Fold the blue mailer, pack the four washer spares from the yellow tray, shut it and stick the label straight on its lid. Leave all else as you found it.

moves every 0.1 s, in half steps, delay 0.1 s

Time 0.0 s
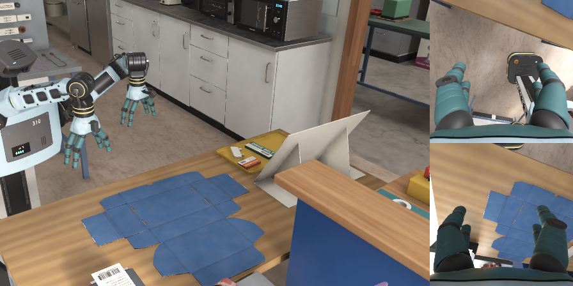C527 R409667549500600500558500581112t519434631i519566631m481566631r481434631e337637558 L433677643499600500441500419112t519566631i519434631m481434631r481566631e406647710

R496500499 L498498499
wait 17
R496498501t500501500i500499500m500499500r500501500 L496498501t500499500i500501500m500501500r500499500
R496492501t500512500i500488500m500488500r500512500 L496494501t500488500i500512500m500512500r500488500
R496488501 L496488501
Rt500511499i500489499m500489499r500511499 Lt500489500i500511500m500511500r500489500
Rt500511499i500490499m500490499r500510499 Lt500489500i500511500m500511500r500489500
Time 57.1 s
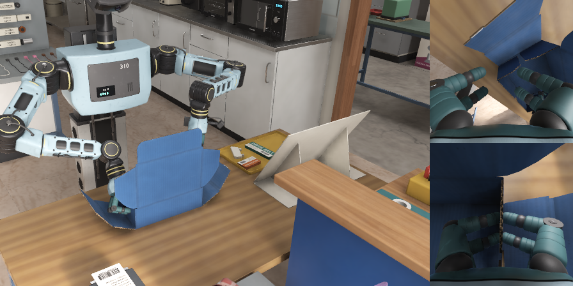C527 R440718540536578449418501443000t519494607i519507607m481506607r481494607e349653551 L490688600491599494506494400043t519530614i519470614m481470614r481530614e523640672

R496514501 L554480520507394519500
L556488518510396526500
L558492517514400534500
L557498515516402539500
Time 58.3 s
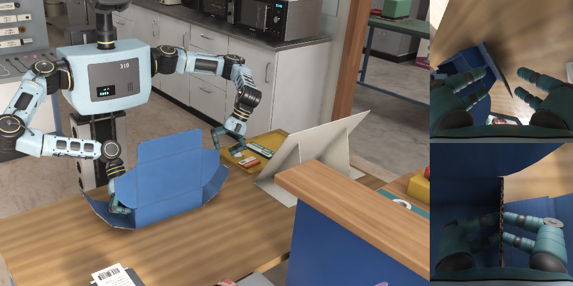C527 R440718540536578449418501443000t519494607i519507607m481506607r481494607e349653551 L515693606460589478589543514043t519530614i519470614m481470614r481530614e523639693

L534566504520430522500
L519540504
hold
hold
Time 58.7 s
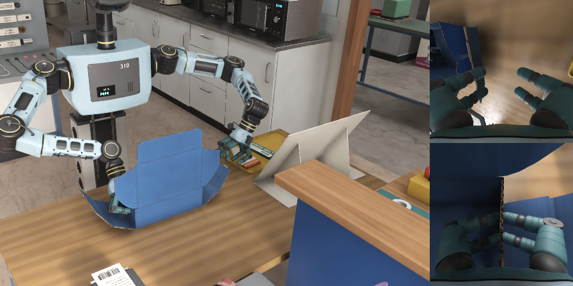C527 R440718540536578449418501443000t519494607i519507607m481506607r481494607e349653551 L521703606458587472572550548043t519530614i519470614m481470614r481530614e522642694

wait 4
L496498499
hold
L496498499
hold
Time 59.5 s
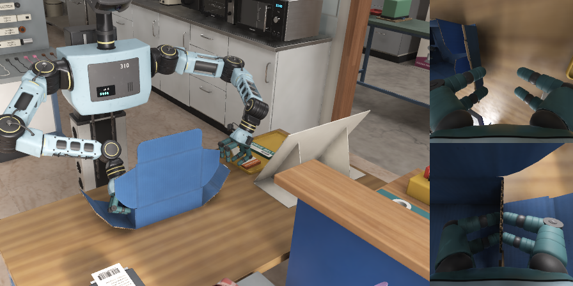C527 R440718540536578449418501443000t519494607i519507607m481506607r481494607e349653551 L521703606459587472571550549043t519530614i519470614m481470614r481530614e522642694

hold
L484520492
L472542484500502500500
L459560477
L457562473
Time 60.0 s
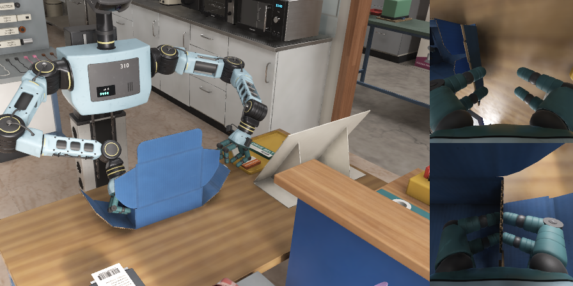C527 R440718540536578449418501443000t519494607i519507607m481506607r481494607e349653551 L519705605459587472571550549043t519530614i519470614m481470614r481530614e522643693

L452540472500502500500
L450512471
L449488467i500499500
L449476467
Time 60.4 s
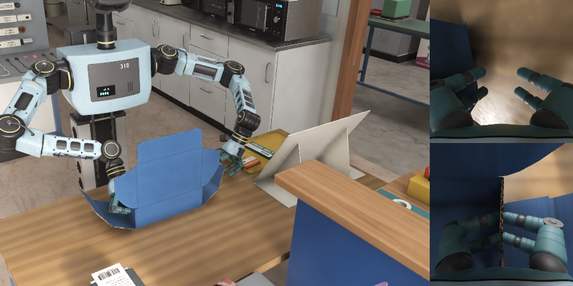C527 R440718540536578449418501443000t519494607i519507607m481506607r481494607e349653551 L513713601458587473572550548043t519530614i519470614m481470614r481530614e522646689

L449472467
L449470467
L449470467e504490472
L449470467e503492470
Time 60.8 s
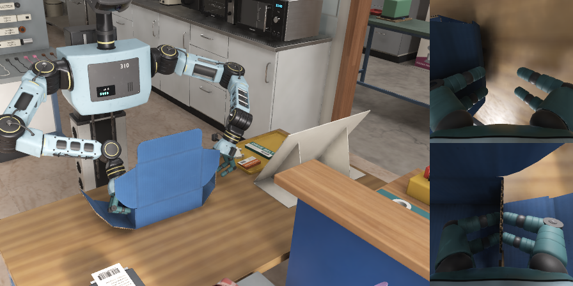C527 R440718540536578449418501443000t519494607i519507607m481506607r481494607e349653551 L505709596458587473572550548044t519530614i519470614m481470614r481530614e522646686

L447474467
L445478466
L445484466
L442490465
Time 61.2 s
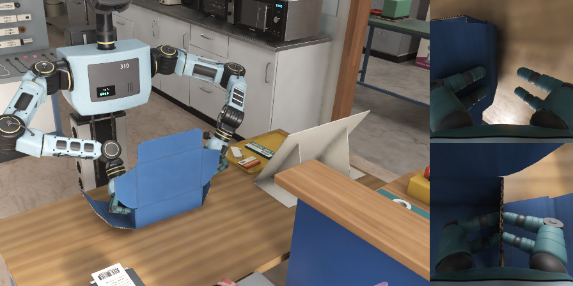C527 R440718540536578449418501443000t519494607i519507607m481506607r481494607e349653551 L497705591458587473572550548044t519530614i519470614m481470614r481530614e522645681

L442496465m500499500
L444500464
L444510464
L449518467500500498500t500499500i500501500m500500499r500499500
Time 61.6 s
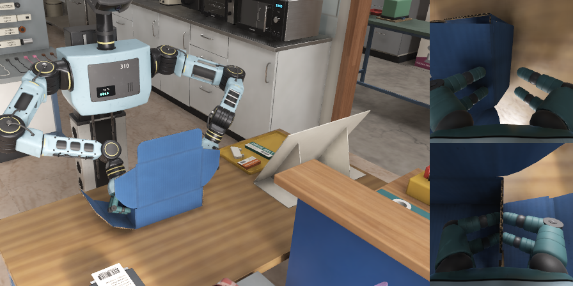C527 R440718540536578449418501443000t519494607i519507607m481506607r481494607e349653551 L489704585458587473572550548043t519530614i519470614m481471614r481530614e522647675

L459526473t500499499i500501499r500499499
L469530483502500493500
L481530490507500488500i500499500
L488532495512500481500i500500499m500501500
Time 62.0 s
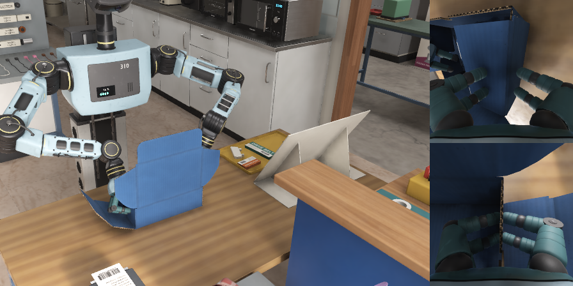C527 R440718540536578449418501443000t519494607i519507607m481506607r481494607e349653551 L482707581459587473572549548040t519529613i519472612m481471613r481529614e521649670

L495532497517500475500t500499499i500499500r500499499
L496534499518500471500t500497497r500500499
L498530500516500473500t500496499i500505498m500505498r500495498
L500526500515500476500t500498500m500505498
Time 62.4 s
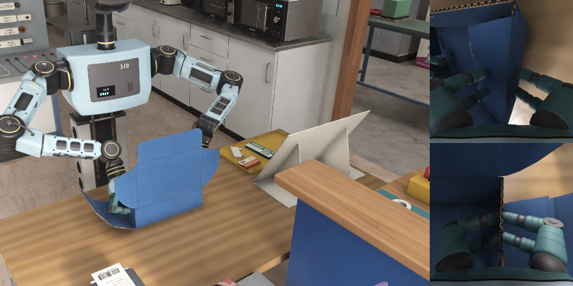C527 R440718540536578449418501443000t519494607i519507607m481506607r481494607e349653551 L481712580468593479577538551039t519528612i519473612m481472612r481528613e519649664

L500522502513500478500t500498499i500506497m500505497r500494497
L500520502512500483500t500498499r500496498
L500520502511500485500i500502499m500502499
L500520502509500486500t500498500i500502500
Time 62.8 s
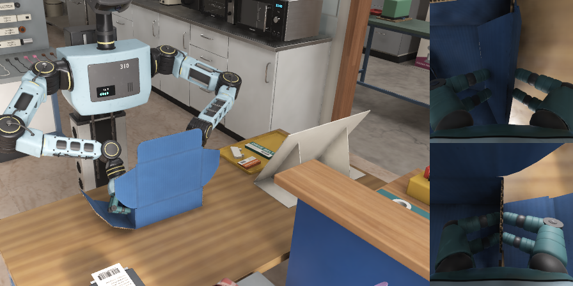C527 R440718540536578449418501443000t519494607i519507607m481506607r481494607e349653551 L482715581480597486581525554031t519525610i519478609m481477609r481524610e518648659

L502518501507500486500t500496497i500504498m500504498r500495498
L503516503507500488500t500496497i500505498r500494497
L503516503507500488500t500494497i500507498m500507497r500492497
L503514503508500490500t500495498i500506498r500493497
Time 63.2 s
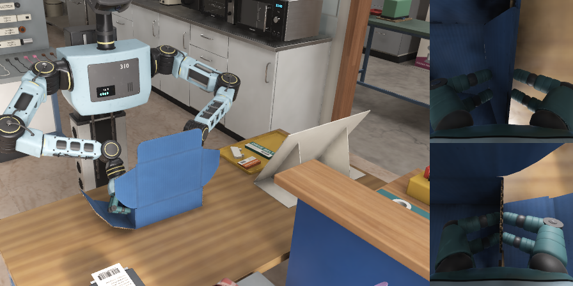C527 R440718540536578449418501443000t519494607i519507607m481506607r481494607e349653551 L483717581487599490582516554025t519522608i519481607m481480608r481521608e517648656

L505514505508500490500i500506498m500506498
L505516505508500490500i500506498m500505498
L505522505509500486500i500506497m500505497r500495498
L508530506512500483500t500497498i500506497m500505497r500495499
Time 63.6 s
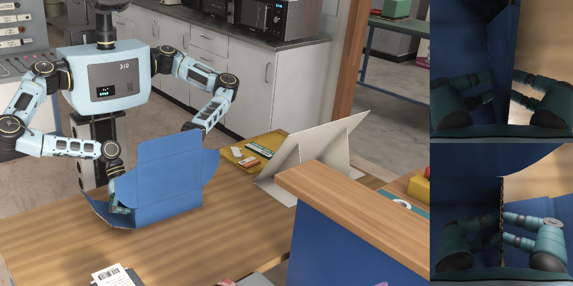C527 R440718540536578449418501443000t519494607i519507607m481506607r481494607e349653551 L483719582492600494583510555019t519518607i519483606m481483607r481518606e516648654

L508532506511500485500m500505498
L505528505t500497498r500496500
L503522505t500497498i500503501
Lt500497497m500502500r500496499
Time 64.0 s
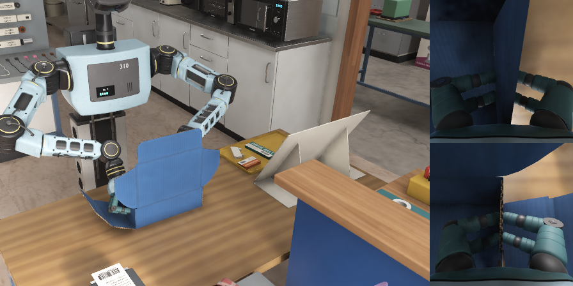C527 R440718540536578449418501443000t519494607i519507607m481506607r481494607e349653551 L484722582499600499583501556013t519517607i519488603m481487604r481516605e514649651

Lt500497497m500502500r500496499
Lt500497497i500503501m500503500r500495499
Lt500496496i500503500m500503499
Li500503500r500495499
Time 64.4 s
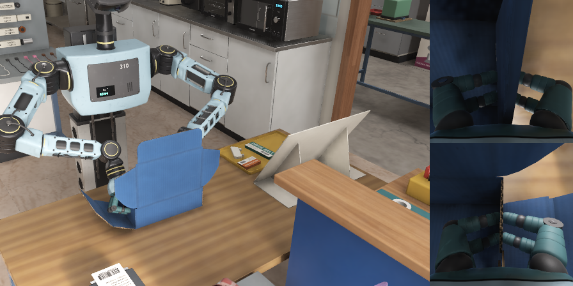C527 R440718540536578449418501443000t519494607i519507607m481506607r481494607e349653551 L485723582500600500583500556010t519515606i519489603m481489604r481514605e514649651

Li500503500m500503499
Lt500496495i500503499r500495498
Lt500491494i500509498m500508498r500490497
Lt500492495i500507499m500507499r500491498
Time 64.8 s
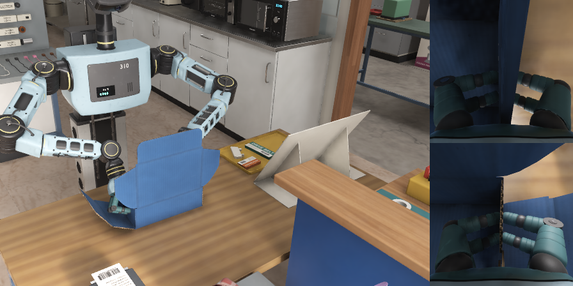C527 R440718540536578449418501443000t519494607i519507607m481506607r481494607e349653551 L485723583500600500583500556007t519514606i519491603m481490603r481513604e514649651

L499508502t500495497i500504501m500503501r500495501
L500512502t500497498i500502502m500501501r500497502
L500518502t500498498i500501502m500500501r500498502
L500524502t500499499i500500502m500499502r500499502
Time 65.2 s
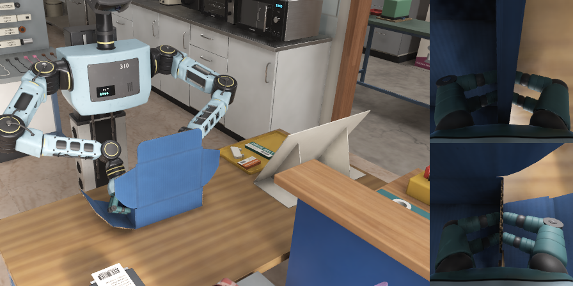C527 R440718540536578449418501443000t519494607i519507607m481506607r481494607e349653551 L485723583500600499583500556004t519512606i519492604m481491605r481512605e514649651

L499528502i500499502m500499502r500500502
L499526502m500499501
L499526502t500500501r500498499
L499526502t500501501
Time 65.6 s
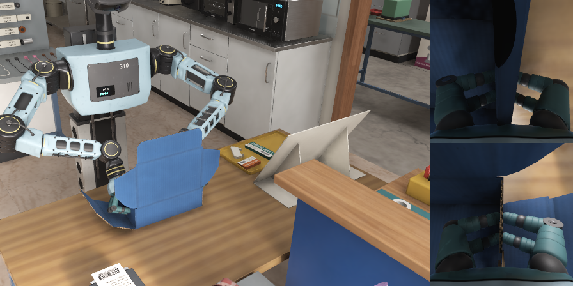C527 R440718540536578449418501443000t519494607i519507607m481506607r481494607e349653551 L485724583500600499583500556006t519512606i519490606m481490606r481513607e513650651

L499526502t500499501i500502500m500502500r500497499
L499526502
L499528502
hold
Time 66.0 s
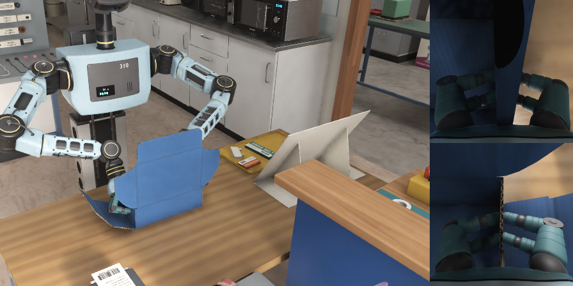C527 R440718540536578449418501443000t519494607i519507607m481506607r481494607e349653551 L485724583501600500583500556006t519513607i519491606m481490607r481512607e513650650

hold
hold
Lt500498499i500503498m500502498r500496498
Lt500494497i500508495m500507495r500491495
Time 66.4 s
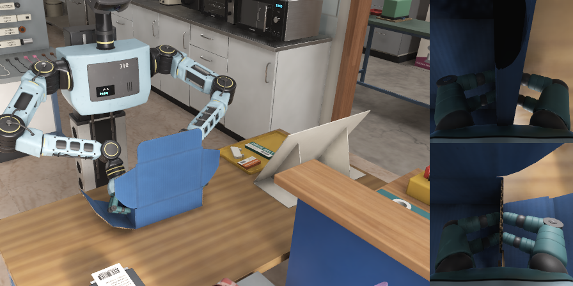C527 R440718540536578449418501443000t519494607i519507607m481506607r481494607e349653551 L485724583501600499583500556006t519513607i519491606m481491607r481512607e513650650

Lt500491494i500512491m500511491r500486490
Lm500511491
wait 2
Lt500495497i500507495m500507495r500491494
Lt500497498i500504497m500504497r500493496
L499528502t500498499i500502498m500502498r500496498
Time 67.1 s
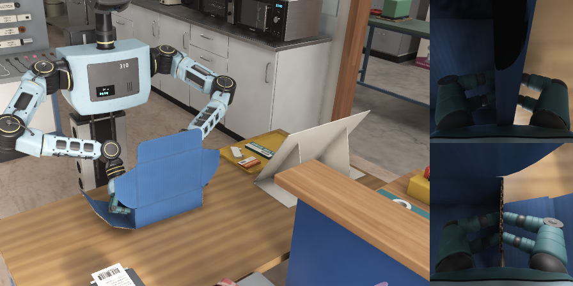C527 R440718540536578449418501443000t519494607i519507607m481506607r481494607e349653551 L485725583501600500583500556004t519512606i519492606m481492606r481512606e513650650

L499530502t500499500i500501499m500500499r500497499
Lt500499501i500501500m500499500r500498500
L499532502t500500501i500500501m500499501r500499500
Li500499501m500499501
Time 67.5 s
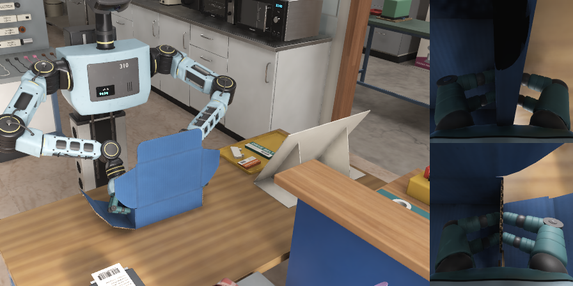C527 R440718540536578449418501443000t519494607i519507607m481506607r481494607e349653551 L485725583501600499583500556005t519513607i519491606m481490606r481512607e513650650

L499534504m500499501r500499501
Li500499501r500499501
L501536504t500500501m500499501r500500501
Li500499501
R501502498500500500500 L501502498500500500500
Lm500499500
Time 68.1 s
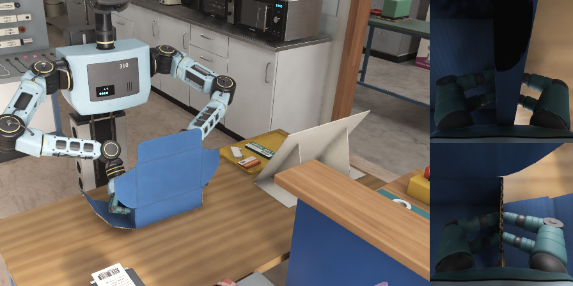C527 R440718540536578449418501443000t519494607i519507607m481506607r481494607e349653551 L485725582500600499583500556007t519514608i519490608m481489608r481513608e513650650

hold
hold
L500504500
hold
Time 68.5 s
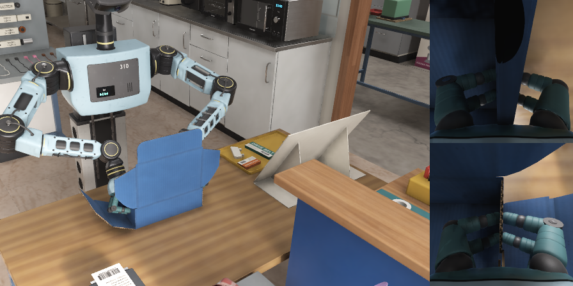C527 R440718540536579450418501443000t519494607i519507607m481506607r481494607e349653551 L485724582501600499583500556008t519514609i519489608m481488608r481514608e513650651

Lr500498499
Lt500498499i500502499m500501500r500497499
L499510502t500497498i500503498m500503499r500495498
L499516504502500501500m500503498
L499520504t500497498i500503498m500503498
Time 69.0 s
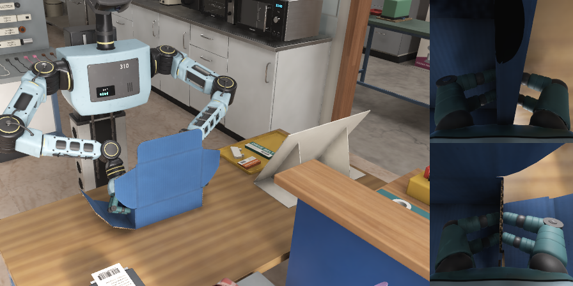C527 R440718540536579450418501443000t519494607i519507607m481506607r481494607e349653551 L485724582501600499583500556007t519513608i519490608m481490607r481513608e513650651

L499526504m500502499
L499528504
L499528504
L499530504
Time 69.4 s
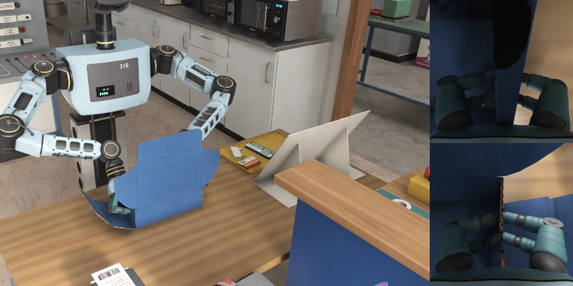C527 R440718540536579450418501443000t519494607i519507607m481506607r481494607e349653551 L485725582500600499583500556006t519512608i519491607m481490607r481512608e513650651

L499530504
hold
L499530504
hold
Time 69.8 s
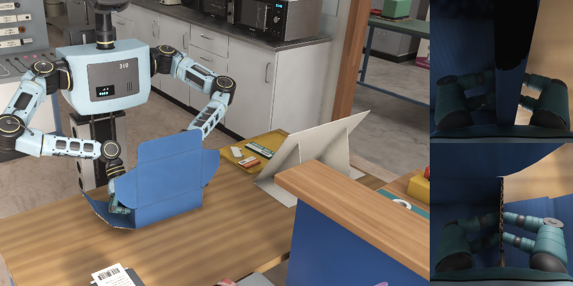C527 R440718540536579450418501443000t519494607i519507607m481506607r481494607e349653551 L485725582501600500583500556005t519512608i519491607m481490607r481512607e513650650

hold
hold
Lt500495498i500506496m500506497r500493496
Lt500492494i500511491m500511492r500488491
Lt500490493i500513489m500512490r500486489
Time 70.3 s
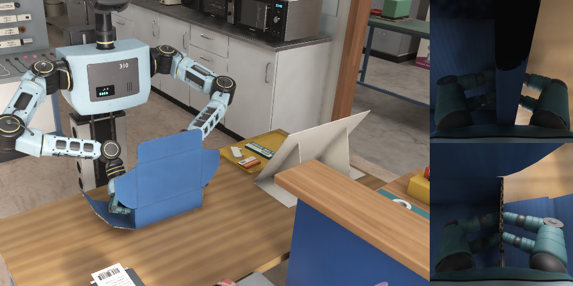C527 R440718540536579450418501443000t519494607i519507607m481506607r481494607e349653551 L485725582501600500583500556005t519512608i519491607m481491607r481512607e513650650

Lm500512490
Li500512490
Lr500486490
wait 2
Lt500494496i500509493m500508494r500490493
Lt500496498i500506496m500505497r500493496
L499530504t500497499i500504498m500503498r500495498
L499532504t500498499i500502498m500502499r500496498
L499534504t500498499i500501499m500501499r500497499
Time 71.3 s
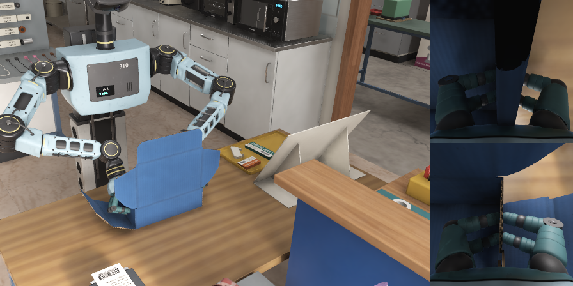C527 R440718540536579450418501443000t519494607i519507607m481506607r481494607e349653551 L485725582501600500583500556004t519512608i519492607m481491607r481512607e513650650

L499536504t500499500m500500499r500498500
L499538504i500501500m500499500
Li500500501r500499500
R501502498500500500500 L501502498500500500500t500499500
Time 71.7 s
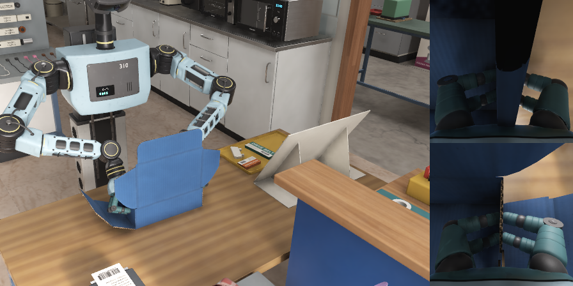C527 R440718540536578450418501443000t519494607i519507607m481506607r481494607e350653551 L485725582501600500583500556005t519513608i519491607m481490607r481512607e513650650

Lm500500501
hold
Li500500499
hold
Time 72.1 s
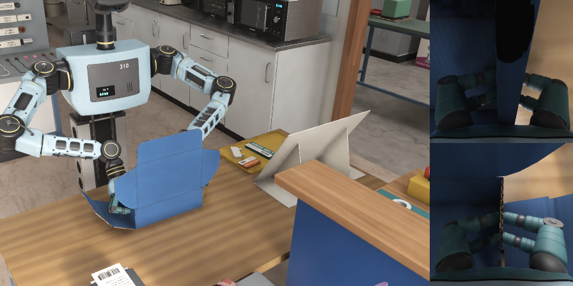C527 R440718540536579450418501443000t519494607i519507607m481506607r481494607e349653551 L485725582501600500583499556006t519513608i519490608m481490608r481513608e513650650

hold
Lt500499500
Ri500487490m500488490r500513490
Rt500504497i500493495m500494495r500507495 Lr500499500
Rt500499500i500501500m500501500r500499500 Li500500501
Rt500498500i500502500m500502500r500498500
Rt500496500i500504500m500504500r500496500
Rt500490500i500511500m500511500r500489500
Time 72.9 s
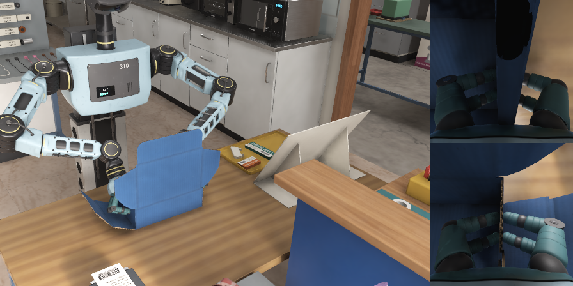C527 R440718540536579450418501443000t519493608i519509608m481508608r481492608e349653551 L485725582501600499583500556007t519513609i519490609m481490608r481513608e513650650

Rt500487501i500513501m500513501r500487501
Rt500491501i500508501m500508501r500491501
Ri500502501r500497501
Rt500500501
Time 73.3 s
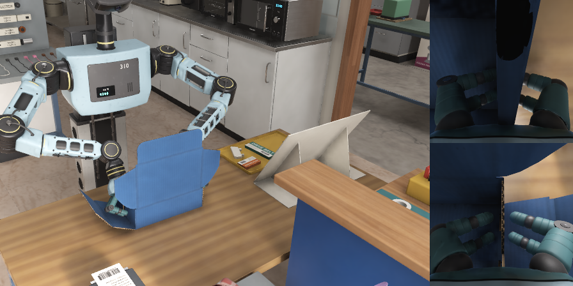C527 R440718540536579450418501443023t519481608i519520608m481519608r481481608e349653551 L485725582501600499583500556007t519513609i519490609m481490608r481513608e513650650

R500500502t500498501i500501501m500502501r500498501
R493476512t500490505i500510505m500511505r500489505
R480436529t500490505m500510505
R463402542508510498500i500508504m500508504r500492504 L500504502
R449384545519526495500
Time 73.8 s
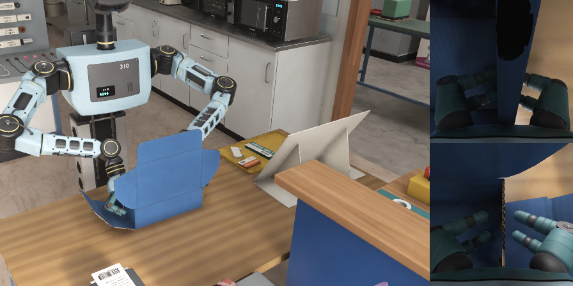C527 R440715541536579450418501443038t519472613i519526612m481527612r481473612e348652551 L485725582501600499583500556007t519513609i519490609m481489608r481513608e513650650

R443390536535546492500
R442408522549562488500
R441430510559574488500
R443446501565580487500
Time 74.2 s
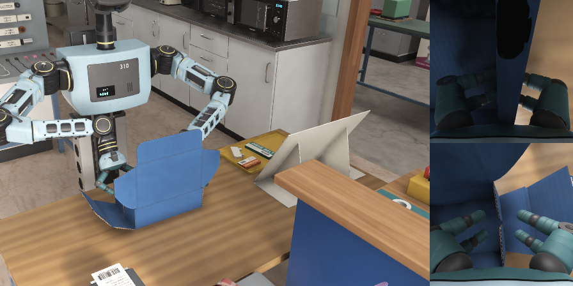C527 R431699547531584455409512460043t519470614i519530614m481530614r481470614e341646551 L485725582501600500583500556007t519513609i519490609m481489608r481513608e513650650

R444454497567584486500e453474509
R445460495567586486500e451474512
R448464490567588486500
R450468487565588487500
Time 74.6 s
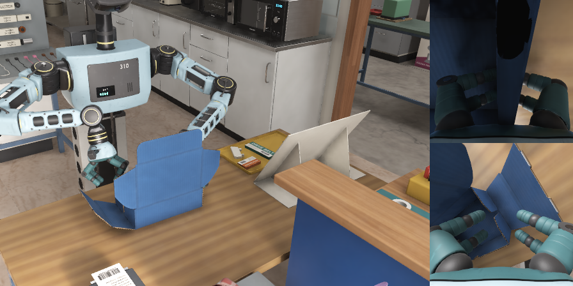C527 R422692547522594475403525507044t519470614i519530614m481530614r481470614e334642552 L485725582501600500583499556007t519513609i519490609m481489608r481513608e513650650

R451472483563590487500
R452474481559592490500
R455478476556594495500
R459482473555594497500
